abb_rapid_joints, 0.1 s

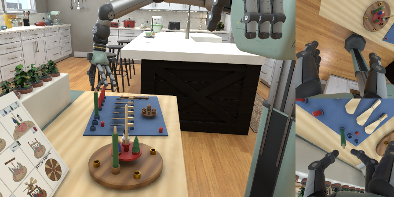R joints 103 51 -126 79 -53 16 0, 622 -382 186, 16 17 -97, -54 84 6, 31, tips 0 -25 144, 23 103 129, 0 23 147, -23 102 129. L joints 161 47 -139 121 -78 42 -122, 417 299 479, 0 0 -100, 0 -100 0, 126, tips 0 76 145, 23 -74 147, 0 -74 147, -23 -74 147. Torso joints 824. Base. Camera 683 680 493, -26 -90 -34, -96 27 3
T_ROB_R: MoveAbsJ [102.7,50.9,-125.5,79.3,-52.9,16.2,-0.3], vmax, fine, tool0;
T_ROB_R: g_MoveTo 30.5;
T_ROB_R: Set_thumb [0.0,-25.0,144.4];
T_ROB_R: Set_index [23.0,102.7,129.1];
T_ROB_R: Set_middle [0.0,23.2,146.5];
T_ROB_R: Set_ring [-23.0,102.2,129.1];
T_ROB_L: MoveAbsJ [161.5,46.7,-138.6,121.0,-78.5,42.0,-121.6], vmax, fine, tool0;
T_ROB_L: g_MoveTo 126.1;
T_ROB_L: Set_thumb [0.0,75.7,144.9];
T_ROB_L: Set_index [23.0,-74.0,146.6];
T_ROB_L: Set_middle [0.0,-74.0,146.5];
T_ROB_L: Set_ring [-23.0,-74.0,146.5];
Set_torso [823.6];
Set_base [0.0,0.0,0.0];

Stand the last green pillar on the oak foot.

T_ROB_R: MoveAbsJ [100.0,50.4,-125.3,78.3,-50.9,15.4,-0.5], vmax, fine, tool0;
T_ROB_R: g_MoveTo 31.0;
T_ROB_R: Set_thumb [0.0,-25.2,144.3];
T_ROB_R: Set_index [23.0,103.0,129.3];
T_ROB_R: Set_middle [0.0,24.0,146.4];
T_ROB_R: Set_ring [-23.0,102.2,129.2];
